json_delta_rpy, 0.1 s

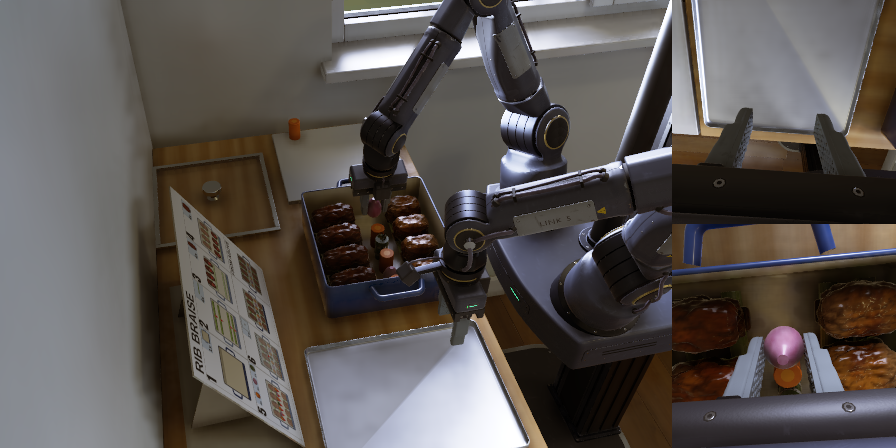R 407 -187 944, 0 -18 -98, -100 1 0, 32. L 392 228 1053, 0 0 -100, -1 -100 0, 53. Base. Camera 729 889 1946, -16 -71 -68, -98 22 0

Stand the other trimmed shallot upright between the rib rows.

{"right": {"position": {"x": -0.4, "y": 0.3, "z": -16.2}, "grip": 0.25}}
